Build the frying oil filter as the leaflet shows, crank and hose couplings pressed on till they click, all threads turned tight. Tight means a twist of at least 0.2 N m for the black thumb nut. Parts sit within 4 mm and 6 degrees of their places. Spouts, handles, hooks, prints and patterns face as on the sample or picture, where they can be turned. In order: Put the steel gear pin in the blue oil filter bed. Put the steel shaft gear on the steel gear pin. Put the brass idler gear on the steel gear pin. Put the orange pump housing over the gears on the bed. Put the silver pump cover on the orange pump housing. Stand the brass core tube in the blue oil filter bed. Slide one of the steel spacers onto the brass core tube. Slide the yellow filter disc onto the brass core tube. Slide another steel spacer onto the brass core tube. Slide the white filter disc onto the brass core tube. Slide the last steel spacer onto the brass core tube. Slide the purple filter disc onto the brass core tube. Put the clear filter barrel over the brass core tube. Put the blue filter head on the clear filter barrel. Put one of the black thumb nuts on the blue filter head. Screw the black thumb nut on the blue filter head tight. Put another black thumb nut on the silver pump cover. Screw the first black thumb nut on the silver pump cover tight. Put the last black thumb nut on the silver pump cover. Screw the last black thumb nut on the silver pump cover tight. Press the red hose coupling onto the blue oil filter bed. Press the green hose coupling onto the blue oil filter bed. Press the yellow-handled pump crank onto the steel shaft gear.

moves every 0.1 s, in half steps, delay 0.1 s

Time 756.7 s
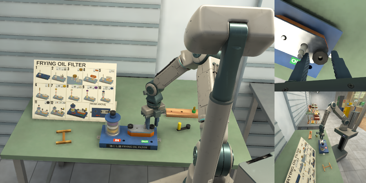C533 R526748553500600500587500549040e569625511

R500500500500500500480
hold
hold
hold
R500500500500508500492
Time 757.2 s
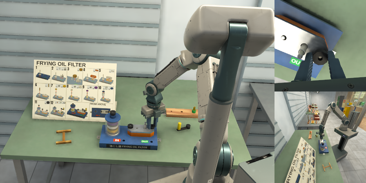C533 R526747553500600500587500549027e569625510

R500500500500546500500
R500500500500588500500
R500500500500608498500
R500500500500610498500
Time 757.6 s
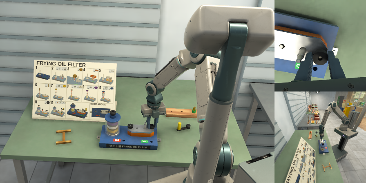C533 R526748553500600500599500517027e566624509

R500500500502610498500
R500500500502610498500
R500500500500610498500e450490484
R500500500500610496500
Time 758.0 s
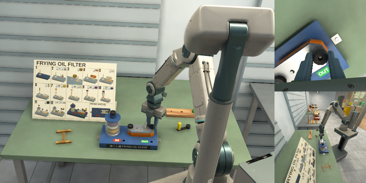C533 R526748553499600500572501430027e555621506

R500498500500610496500
R500498500500610496500
R502498502500610496500
R502498502500610496500
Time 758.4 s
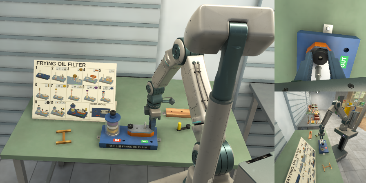C533 R526748553499600500506501400027e548620503

R500498502498610496500
R500498500498610498500
R500498502500610498500
R500498502500610498500
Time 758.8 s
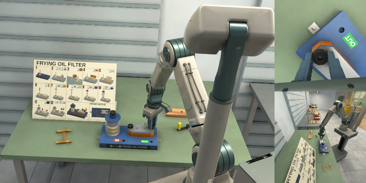C533 R526748553499600500430500428027e539620500

R500498502500610498500
R500496502500610498500
R500496502500610498500
R500496502500612498500
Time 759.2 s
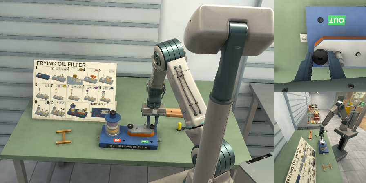C533 R526748553499600500401499514027e528622497

R500496502500612498500e452516482
R500496502500610498500
R500496502500610498500
R500496502500610498500
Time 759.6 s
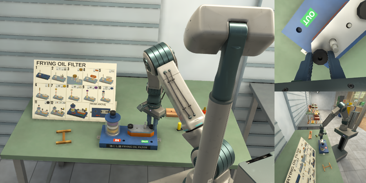C533 R526748553499600500436500577027e521625494

R500494502502610498500
R500494502500610498500
R500494502500610498500
R500494502502610498500e455530481
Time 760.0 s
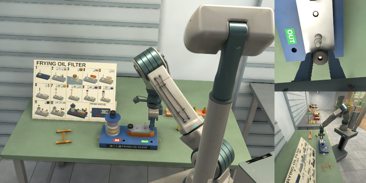C533 R526748552499600500525500597027e511630490

R500494502502610498500
R498494502502602498500
R498492504502564498500
hold
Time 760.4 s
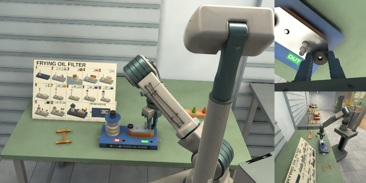C533 R526749552499600500585501552027e504635488

R500492504500504498500
hold
hold
R498492504502498498513
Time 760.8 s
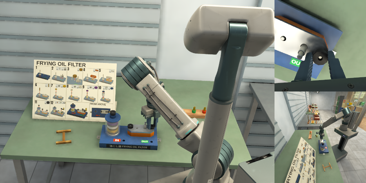C533 R526749552499600499588501548027e504636487

hold
R500494500
hold
R502496498
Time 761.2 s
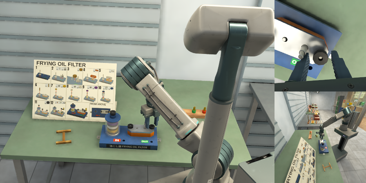C533 R525747553500600500587500549040e504635487

R502468498
R500444500498492500500
R502458500498454500500
R502486500498412500500
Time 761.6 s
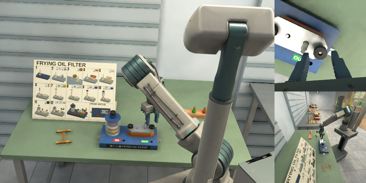C533 R525740553500600500584500555040e506630484

R502500500498392500500e531474510
R500500500498390500500
R500500500498390500500
R500500500500390502500
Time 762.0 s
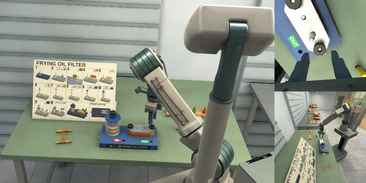C533 R525739553500600500520500598040e514624487

R502500500500390502500
R502500500498388500500
R500500500498388500500
R500500500498390500500e534488512
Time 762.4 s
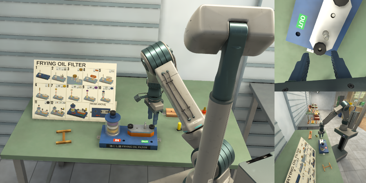C533 R526739553500600500440500580040e523620490

R500500500498390500500
R500500500498390500500
R500500500498390502500
R500500500500390502500
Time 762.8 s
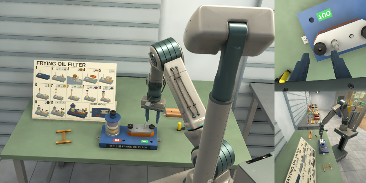C533 R526739553500600500400500509040e531617493

R500500500500390500500
R500500498498390500500
R500500500498390502500
R502500500498390502500
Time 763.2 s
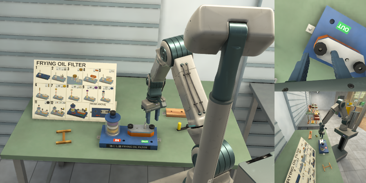C533 R526739553500600500427500432040e540616496

R502500500500390500500e529498511
R500500500500390500500
R498500498498390500500
R502500500498390502500
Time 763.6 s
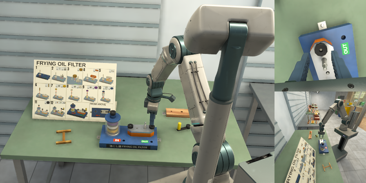C533 R526739553500600500502500400040e548615499

R502502500500390502500
R500502500500390502500
R498500500498390500500
R500500500498390500500
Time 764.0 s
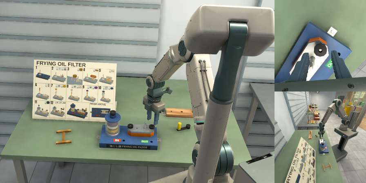C533 R526739553500600500568500427040e555616501

R500500500500390502500e536506512
R500500500500390502500
R500500500498390502500
R502506500498398502500
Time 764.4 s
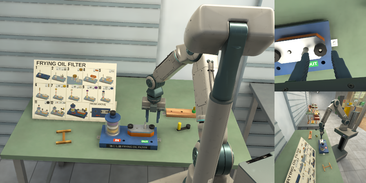C533 R526739553500600500600500502040e563618504

R502532500500436502500e531530527
R500558498500478500500e510540533
R498546498
hold
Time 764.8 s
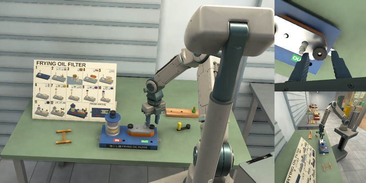C533 R526746553500600500587500549040e569624510

hold
hold
R500500502500500500480
hold
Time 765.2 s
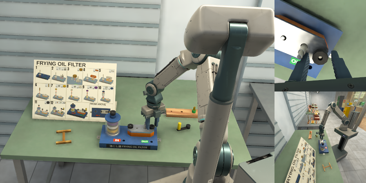C533 R526748553500600500587500549037e568625510

hold
hold
R500500500500508500492
R500500500500546500500
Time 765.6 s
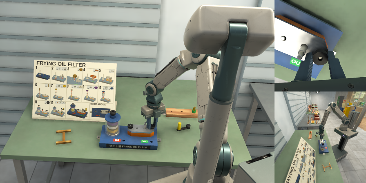C533 R526748553500600500588500547027e568625510

R500500500502588500500
R500500500502608498500
R500500500502610498500
R500498500502610498500
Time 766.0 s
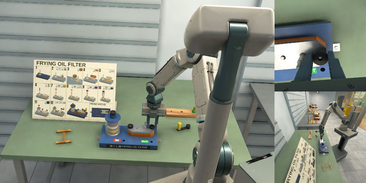C533 R526748553499600500597501475027e561622508

R500498500502610496500
R500498500500610496500
R500498500500610496500
R500498502500610496500
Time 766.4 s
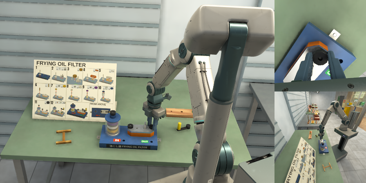C533 R526748553498600500546501411027e553620505

R500498502500610496500
R500498502498610496500e446500484
R500498502498610496500
R500498502498610496500
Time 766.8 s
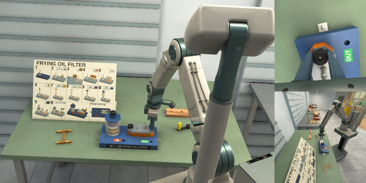C533 R526748553499600501465501406027e543620502

R500498502498610498500
R500498502498610498500
R500496502498612498500
R500496502498612498500
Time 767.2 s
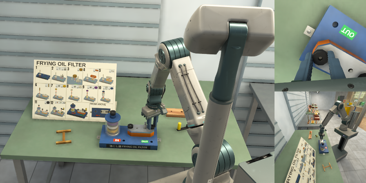C533 R526748553500600501407500463027e534621499

R500496504500610498500
R500496504500610498500
R500496504500610498500
R500496504500610498500
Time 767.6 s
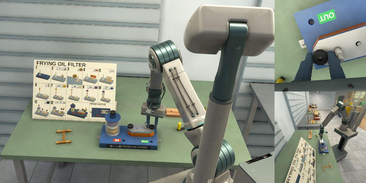C533 R525748552499600500410500544027e525623496

R500496504502610498500
R500494504502610498500
R500494504502610498500
R500494504502610498500e451524480
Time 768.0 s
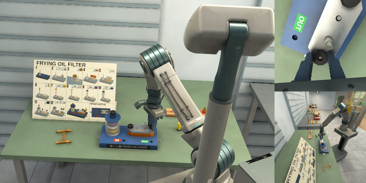C533 R525749552499600500473500596027e517627493

R502494504502610498500
R500494504502610498500
R500494504500612498500
R500492504500612498500
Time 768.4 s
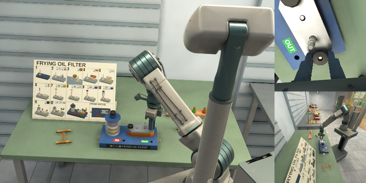C533 R525749552499600500544501590027e510631490

R500492502500602498500
R500492502500564498500
hold
hold
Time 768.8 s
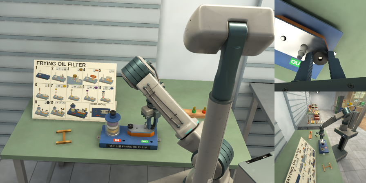C533 R525749552499600500587501548027e504636488

hold
R500492502500498498513
hold
hold
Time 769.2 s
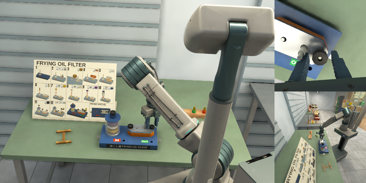C533 R525748553500600500587500549040e504635487

hold
R502484500
R500452500
R500446498500476500500e510470479
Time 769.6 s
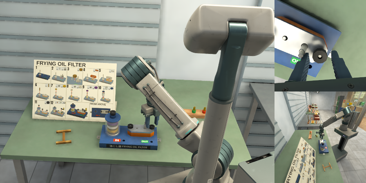C533 R525743553500600500587500549040e504633485

R500472498500432500500e519472494
R502494500498400500500e531474508
R502500502498390500500
R502500500498390500500
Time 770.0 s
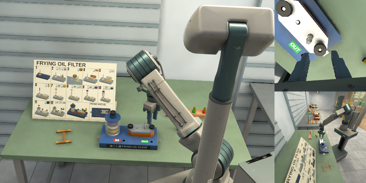C533 R526739553500600500539500592040e510627486

R500500500498390500500
R500500500498388500500
R500500500500388500500
R500500498500390502500
